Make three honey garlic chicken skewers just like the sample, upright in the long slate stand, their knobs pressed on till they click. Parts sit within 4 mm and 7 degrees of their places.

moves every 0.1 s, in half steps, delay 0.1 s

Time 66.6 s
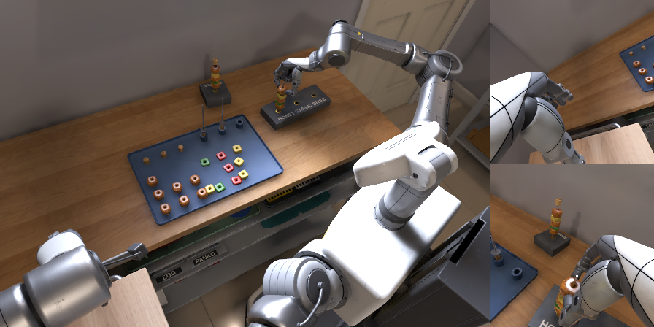C554 R544705482474594478435500576014t516530622i518572623m507547572r489546564e660669471 L439658306500600500569500427104t509510633i525388635m506387635r489387631e484657224

Rt500501500i500499500
Rt500499500i500500499
R503500500i500500499
Rt500499500i500501500
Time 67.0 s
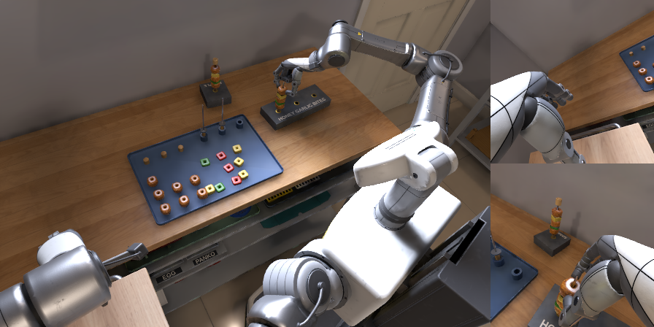C554 R544705482474594478435500576015t516529622i518572623m507547572r489546564e660669471 L439658306500600500569500427104t509510633i525388635m506387635r489387631e484657224

R501494499t500499500i500501500
R501476499t500497500i500503500
R499458496
R487444482m500500503r500499503
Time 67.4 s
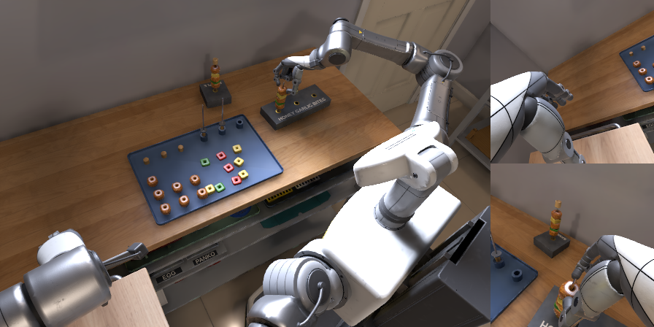C554 R544702482474594478435500576018t516526622i518575623m507547572r489546564e660669471 L439658306500600500569500427104t509510633i525388635m506387635r489387631e484657224

R469442463501500499500m500500505r500498505
R449468444504500496500m500500506r500499505
R434502430503500494500i499500501m500500504r500499504
R429520424503500494500m500500503
